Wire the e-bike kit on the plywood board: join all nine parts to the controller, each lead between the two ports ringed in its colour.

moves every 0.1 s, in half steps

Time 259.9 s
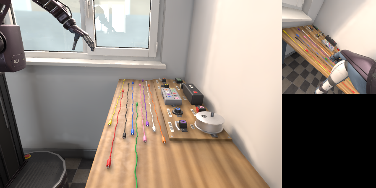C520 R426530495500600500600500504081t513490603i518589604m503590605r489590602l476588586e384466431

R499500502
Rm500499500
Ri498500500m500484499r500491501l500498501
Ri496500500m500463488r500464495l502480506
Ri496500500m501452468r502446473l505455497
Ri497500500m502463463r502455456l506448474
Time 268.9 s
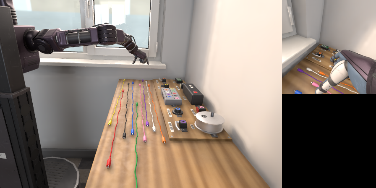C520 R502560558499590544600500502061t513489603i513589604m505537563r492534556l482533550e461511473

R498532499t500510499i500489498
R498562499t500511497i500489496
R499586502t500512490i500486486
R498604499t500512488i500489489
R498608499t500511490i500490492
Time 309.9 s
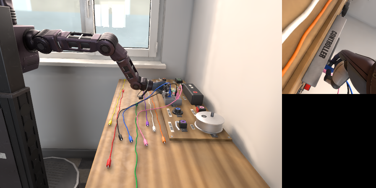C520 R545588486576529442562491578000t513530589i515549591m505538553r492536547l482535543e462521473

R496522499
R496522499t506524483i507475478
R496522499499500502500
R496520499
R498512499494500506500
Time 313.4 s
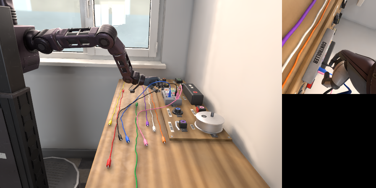C520 R531584493571540442566492575011t514523590i514556592m505536561r492534553l482534548e461512470

R420488542550520526500r500500502l500500501
R419494544559524531500m500500501r500500502l500500501
R418498548565526533500l501499502
R418500548567526534500
R416502547567526534500
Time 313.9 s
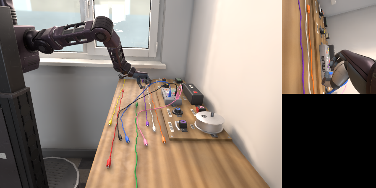C520 R511584504545581462583479552011t515523590i514556592m505536562r492533555l482533550e458504464

R417502545567526534500
R419502544565526533500
R420504542565526533500
R417504543566526535500
R417506543567526534500
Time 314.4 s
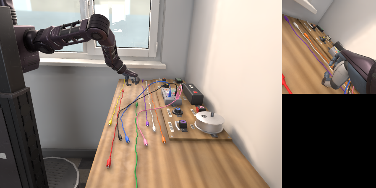C520 R492586515518598502596482524011t515523590i514556592m505536562r492533555l482532550e455503456

R422510541561524532500
R430518537556522528500
R445524529545516523500
R460530521533512516500
R475528513518506510500
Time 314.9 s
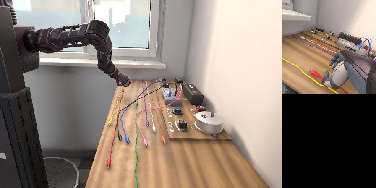C520 R476591524500590543600499503011t515523590i514556592m505536562r492533555l482532550e455508452

R489522507
R497512501
R500508500
hold
hold
R497498501
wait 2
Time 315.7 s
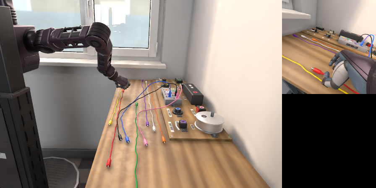C520 R475593524499590544600500502011t515523590i514556592m505536562r492533555l482532550e455511453

R497506510
R497512518
R496522532
R496528539
R495530536500498500500
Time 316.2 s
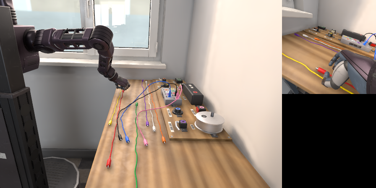C520 R475597529499590544600500502011t515523590i514556592m505536562r492533555l482532550e458514459

R494528525
R494524513
R494520506
R495512503
R495508503
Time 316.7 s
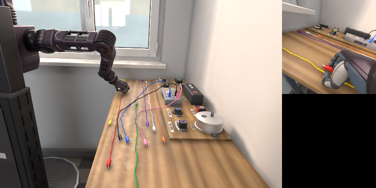C520 R474602533499590544600500503011t515523590i514556592m505536562r492533555l482532550e460518464

R496504501
R496504501
hold
hold
hold
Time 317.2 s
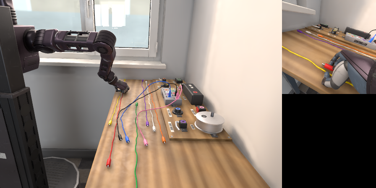C520 R473603533499590544600500503011t515523590i514556592m505536562r492533555l482532550e460519465

R497500501t500505500i500495500
R497498501
Ri500499500
Ri500502499
hold
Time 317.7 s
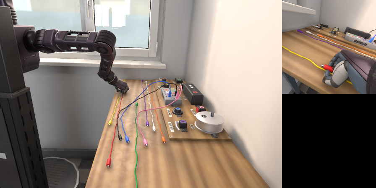C520 R473603533499590544600500503005t515527590i515554592m505536562r492533555l482532550e460519464

Rt500501500i500501500
Rt500500499i500496499
Rt501509495i502487495m500500498r500501498l500500498
Rt503519488i505479487m500500497r500500497
Rt504525482i506476482l501500498
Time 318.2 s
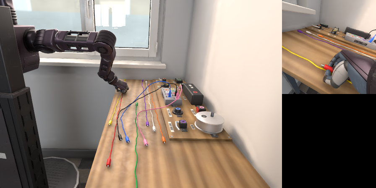C520 R473603533499590544600500503001t515529590i516549589m506536561r492534554l482533549e460519464

Rt504526481i505478484m500500497r500500498l501500498
Rt504525483m500500497r500500498
R499494502t504525482r500500498l500500498
R500484500i506476482m500500497r500500498l500500498
R502470501498500499500t505525481r500500498
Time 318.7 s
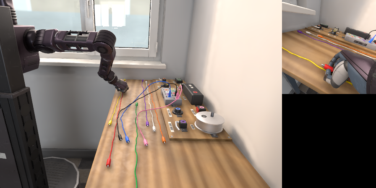C520 R473602533499590544600500503000t514531589i515550590m506536556r492534551l483533546e460518464

R507458498495498496500
R524450491484494491500m500500498r499501498l500501498
R545450483473488485500e489480476
R573454475457482478500
R592460468446478473500m500501499r500501499l500501499
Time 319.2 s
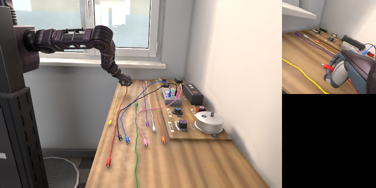C520 R480592530503595532599494509000t515531589i515550590m506536554r492534548l482534544e458513458

R604466461437474468500
R609468459434472465500
R609468459434472465500
R609468461434472465500
R609470459432472464500
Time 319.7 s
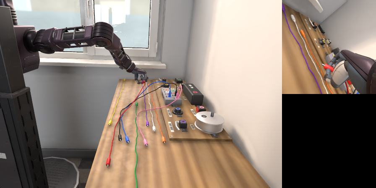C520 R509583518531593480589479540000t515531589i515550590m506537553r492535548l482534543e458510462

R607472458432472462500r500501499l500501499
R608474456434472463500
R607474458434472465500
R605478458437474466500
R600486462442476469500
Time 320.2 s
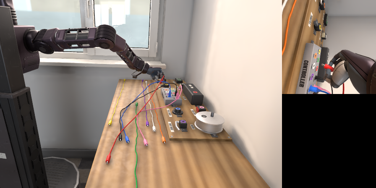C520 R537576506562559448571486569000t515531589i515550590m506537553r492536547l482535542e460513468

R587498469455480476500
R574510477468486482500
R552520489482492490500
R533524496493496496500
R513520500
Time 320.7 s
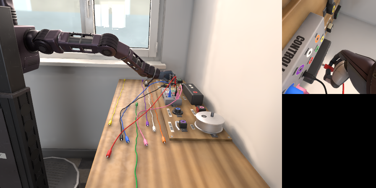C520 R554578501573537443563495578000t515531589i515550590m506537553r492536547l482535542e462523475

R502512501
R497506501
hold
hold
R497500501
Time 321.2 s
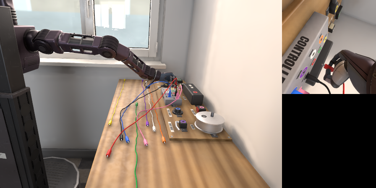C520 R555580501574537443562495578000t515531589i515550590m506537553r492536547l482535542e462525476

hold
hold
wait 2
R496508499495500494500
R494516498492500491500
R494524500492500491500
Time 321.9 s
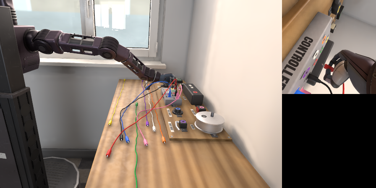C520 R555582501575533443562495578000t515531589i515550590m506537553r492536547l482535542e462526477

R496522499495500494500
R496520499497500497500
R496516499
hold
R497504501
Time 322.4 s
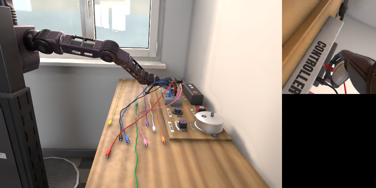C520 R554586500576530442562495578000t515531589i515550590m506537553r492536547l482535542e462530479

R497504501
hold
R497504501
hold
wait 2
R498504499502500501500
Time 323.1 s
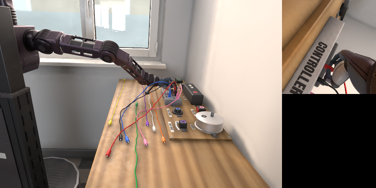C520 R554586501576530442562495578000t514531589i515550590m506537553r492536547l482535542e462531480

R498508499504500501500
R498512499504500501500
R497516501
R496520501502500501500
R496522501
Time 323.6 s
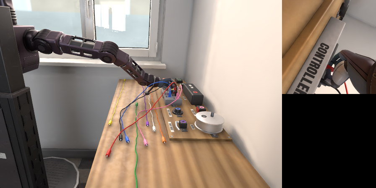C520 R554588500575531442563493578000t514532589i515550590m506537553r492536547l482535542e462532480

R496520499
R496522501500498500500
Rt506523482i506474480
R497518501
R497510501496500505500
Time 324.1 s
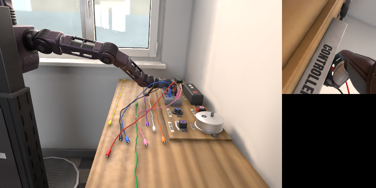C520 R554589500576531443562491578000t512533588i515551591m506537553r492536547l482535542e462533481

R497502503494498506500
R499498504494498506500
R499498502
R497498501497500501500
hold
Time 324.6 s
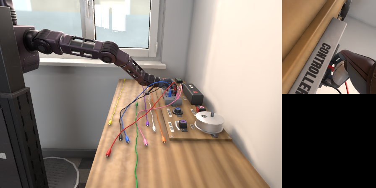C520 R554588500575532442562496578000t513533588i515551591m506537553r492536547l482535542e462532480

hold
Rt504519487i504479486
Rt501507497i501492497
Rt500499500i500501500
Rt500497500i500503500
Rt501496500i500504500
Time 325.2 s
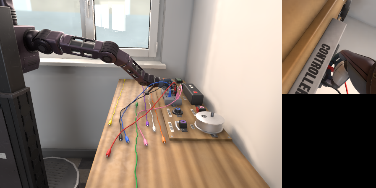C520 R554588500575532442562496578002t513530589i515553591m506537553r492536547l482535542e462531480

Rt501492501i499505500m500499504r500499503l500499503
Rt501492501m500500505l500499502
Rt501495501i500501500m500500506r500498506l501498505
Ri500499500m500500505r500499503l500499502
Rm500500504l501498503
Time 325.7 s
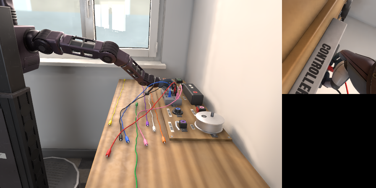C520 R554588500575532442562496578012t514522590i515557591m506537558r492534551l482534546e462531480

R497496501r500500502l500499502
R495496503m500500503l501499502
R490496505
R479494512r500500502l500500501
R469488518
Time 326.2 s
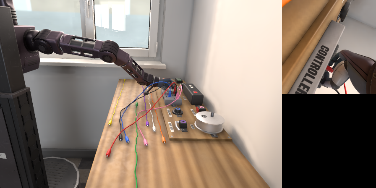C520 R553588501575532442562496578011t515523590i514556591m506536563r492534554l482532549e462530479

R456480526506502502500
R447476536511506505500l500501501
R440476557526510512500
R443480574536514520500
R447488597550520526500
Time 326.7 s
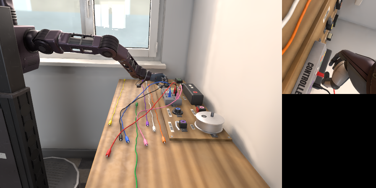C520 R542584510570542443566491575011t515523590i514556591m506536563r492534555l482533550e462524476

R449494610559524531500
R451498617565526533500
R452498615565524533500
R452500615565526533500
R452502613563526532500e497522551
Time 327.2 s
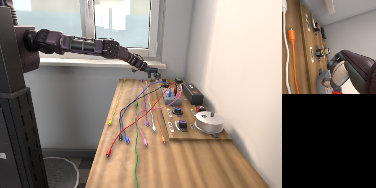C520 R528584540541585467585478548011t515523590i514556591m506536563r492534555l482533550e462529485

R452502613565526533500
R452502613566524531500
R451504610566524531500
R451506608564524530500
R455510605561524532500
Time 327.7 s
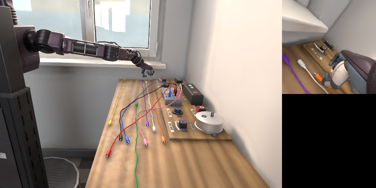C520 R515586569512598512597486518011t515523590i514556591m506536563r492534555l482533550e460534497

R458516596556522528500
R467524573543518522500
R476528551531512514500
R486526525517506507500
R493520510
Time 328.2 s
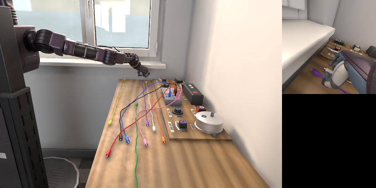C520 R508591586499590543600500502011t515523590i514556591m506536563r492534555l482533550e457541505

R497512501502500501500
hold
hold
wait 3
R497498497
hold
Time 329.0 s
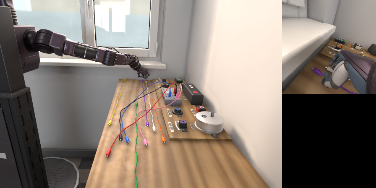C520 R508593587499590544600500502011t515523590i514556591m506536563r492534555l482533550e457542505

hold
hold
R498506508500496500500
R497514518500490500500
R497528530500482500500
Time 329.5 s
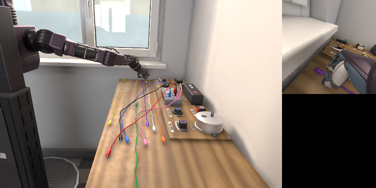C520 R508595589497590544600500506011t515523590i514556591m506536563r492534555l482533550e456543507

R496536539500478500500
R496536532501482498500
R497530522501488498500
R497518510
R497510503500498500500
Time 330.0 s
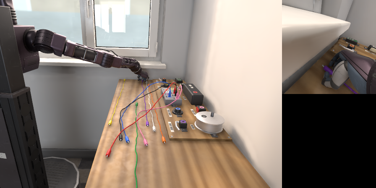C520 R507601595493590543598499518011t515523590i514556591m506536563r492534555l482533550e451547516

R497512501
R497514501r500500501
hold
hold
Rr499501502
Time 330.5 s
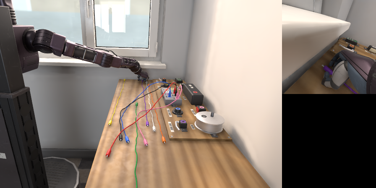C520 R507601594494590543598499518011t515523590i514556591m506536563r492533555l482533550e450547517

R497510501
R496506501r500502502
R494504500
R490502499
R486504498
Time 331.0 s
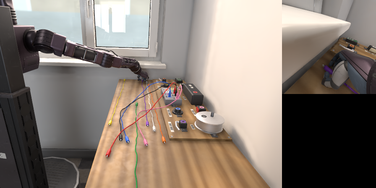C520 R507601595493590543598499518011t515523590i514556591m506536563r492534557l482533550e451547516

R482508497
R482510497
R486510498r500500499
R490508497
R494506498
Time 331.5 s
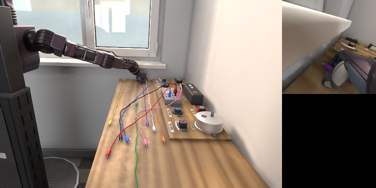C520 R504603594493590543598500518011t515523590i514556591m506536562r492534556l482533550e452548513

R494500498r500499500
hold
Rm499500500
hold
hold
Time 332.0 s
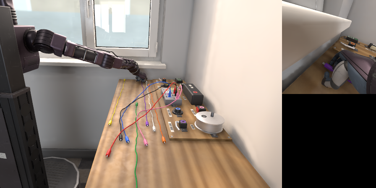C520 R504603594492590543598500518011t515523590i514556591m505536562r492534556l482533550e452548513

hold
Rt500501500i500499500
Rt500505500i500495500
hold
Ri501495500
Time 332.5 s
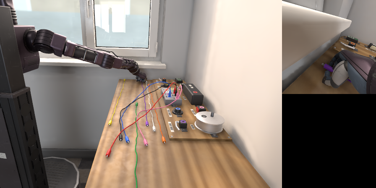C520 R504603594492590543598500518005t515526590i515553592m505536562r492534556l482533550e452548513

Ri501495500
Rt500501500i500501500
Rt500497500i500499500
Rt501509495i502489494m501500499r500500498l500500499
Rt503520487i505478485m501500497l501500498
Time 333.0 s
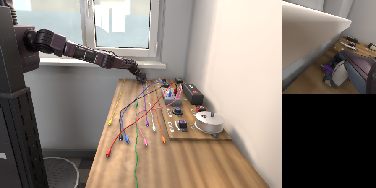C520 R504603594492590543598500518002t515528589i516548591m505536561r492534555l482533550e452548513

Rt504526481i506476479r500500497
Rt503521487i504481486m500500497l501500498
Rt502518491i503484490m500500497r500500498l501500498
Rt501513494i502487494r500500498
Rt501511494i502488494m500500497r500500498l500500498
